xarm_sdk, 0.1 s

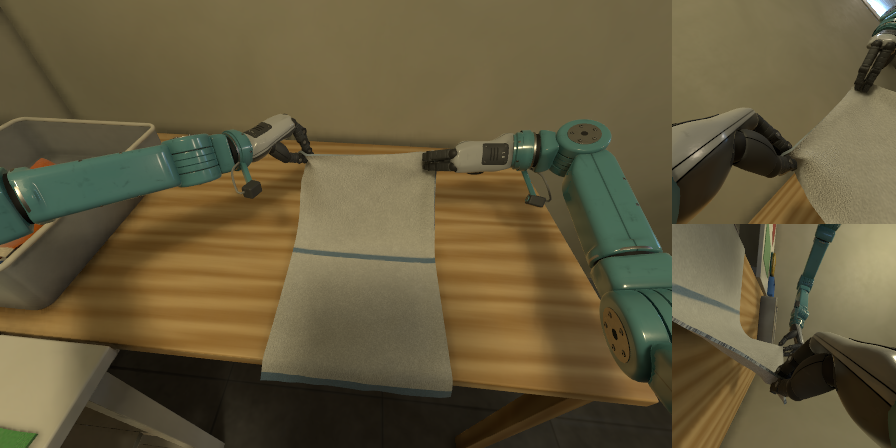R 688 -127 165, 63 58 -52, -48 82 32, 0, tips 16 39 125, 22 51 126, 5 50 125. L 690 122 168, 49 -43 -76, -68 37 -64, 0, tips 14 -39 125, 22 -50 126, 5 -53 126. Base. Head 6 46. Camera 185 8 495, 69 7 -72, 10 -99 0
right.set_servo_cartesian([688.3, -127.2, 164.9, 148.9, 52.4, -174.9])
right.set_gripper_position(0)
right.move_thumb(15.6, 39.2, 125.2)
right.move_index(22.1, 51.0, 125.9)
right.move_middle(4.9, 50.0, 125.3)
left.set_servo_cartesian([690.2, 121.6, 167.7, -140.0, -6.4, -123.9])
left.set_gripper_position(0)
left.move_thumb(14.1, -38.8, 125.1)
left.move_index(22.3, -50.4, 125.7)
left.move_middle(4.9, -52.7, 126.5)
base.move(0.0, 0.0, 0.0)
head.move(5.8, 45.8)

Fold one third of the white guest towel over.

right.set_servo_cartesian([680.5, -127.9, 149.8, 151.5, 54.0, -171.0])
right.move_thumb(19.1, 70.8, 110.5)
right.move_index(19.0, 29.9, 116.2)
right.move_middle(5.0, 40.6, 120.0)
left.set_servo_cartesian([681.6, 121.8, 151.4, -139.7, -6.1, -123.5])
left.move_thumb(18.6, -70.6, 110.1)
left.move_index(18.3, -29.1, 115.2)
left.move_middle(4.9, -40.6, 119.4)
head.move(5.7, 45.8)
